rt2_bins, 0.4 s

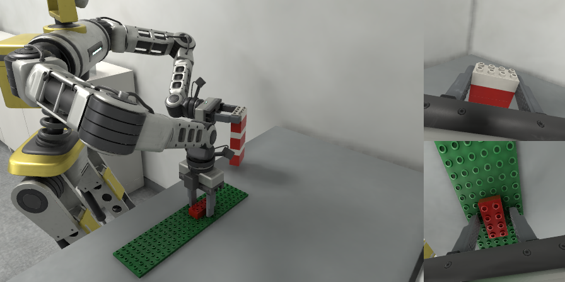R 394 -205 23, 0 0 -100, 75 -67 0, 50. L 503 26 184, 94 -35 0, -35 -94 0, 63. Base. Camera 410 -898 570, 1 89 -46, 100 -1 1

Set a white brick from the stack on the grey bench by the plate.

0 131 133 151 128 128 130 138 128 128 128 128 128 128 132 128 128 128
